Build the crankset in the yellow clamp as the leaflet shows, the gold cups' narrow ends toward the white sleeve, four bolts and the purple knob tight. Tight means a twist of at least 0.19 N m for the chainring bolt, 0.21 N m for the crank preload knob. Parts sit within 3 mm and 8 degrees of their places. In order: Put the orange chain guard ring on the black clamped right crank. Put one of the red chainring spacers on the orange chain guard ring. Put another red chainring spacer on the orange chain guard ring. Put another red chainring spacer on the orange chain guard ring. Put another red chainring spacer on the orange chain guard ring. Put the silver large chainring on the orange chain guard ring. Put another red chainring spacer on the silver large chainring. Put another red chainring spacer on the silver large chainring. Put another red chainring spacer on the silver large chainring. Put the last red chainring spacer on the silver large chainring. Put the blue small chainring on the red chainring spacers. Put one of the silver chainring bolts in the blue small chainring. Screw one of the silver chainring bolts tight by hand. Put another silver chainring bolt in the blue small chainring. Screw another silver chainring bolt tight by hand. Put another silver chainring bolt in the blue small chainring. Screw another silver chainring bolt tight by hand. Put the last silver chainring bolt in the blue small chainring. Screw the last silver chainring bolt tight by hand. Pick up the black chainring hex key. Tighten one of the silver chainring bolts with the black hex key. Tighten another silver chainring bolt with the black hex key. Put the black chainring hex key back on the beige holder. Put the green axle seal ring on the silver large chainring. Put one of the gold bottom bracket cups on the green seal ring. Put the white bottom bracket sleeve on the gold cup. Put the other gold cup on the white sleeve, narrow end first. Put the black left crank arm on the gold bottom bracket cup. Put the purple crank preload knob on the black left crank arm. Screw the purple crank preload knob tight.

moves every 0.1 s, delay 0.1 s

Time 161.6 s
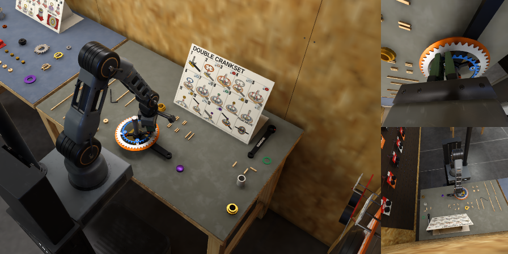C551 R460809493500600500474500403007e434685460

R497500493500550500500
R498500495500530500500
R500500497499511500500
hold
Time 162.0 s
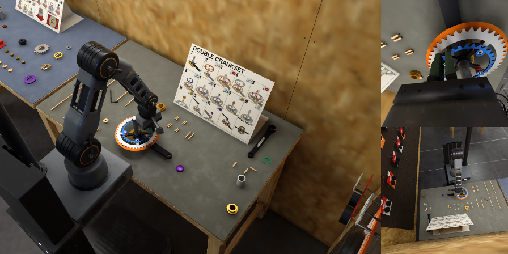C551 R459809491500600500425500434007e433684459

hold
R500500500500500500500
hold
hold
hold
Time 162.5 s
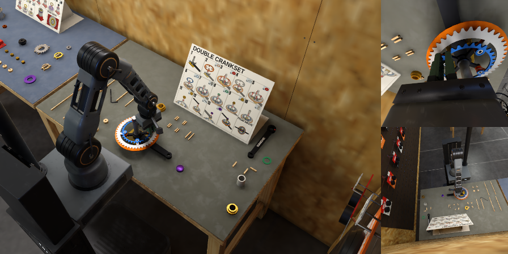C551 R459809491500600500425500434007e433684459

R501500499500499500510
R501500498500496500506
R502500499500484500500
R503499501500470500500
R503499505500456499500
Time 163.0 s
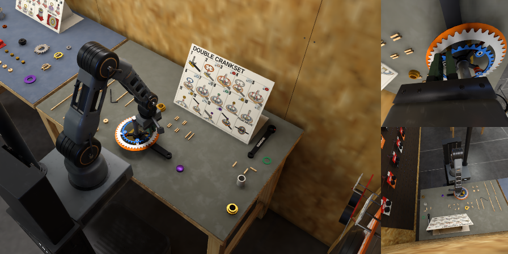C551 R460809491500600500436500423013e434684459

R502500507500446499500
R502500507499441500500
R500500507499440500500
R498500508500440500500
